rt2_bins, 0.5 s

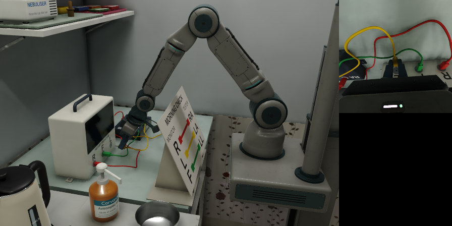R 598 18 47, 44 -2 -90, 4 100 -1, 13. Base. Camera 217 1084 645, 16 -91 -38, -98 -19 2

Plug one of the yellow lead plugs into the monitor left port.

0 135 128 129 128 128 128 255 128 128 128
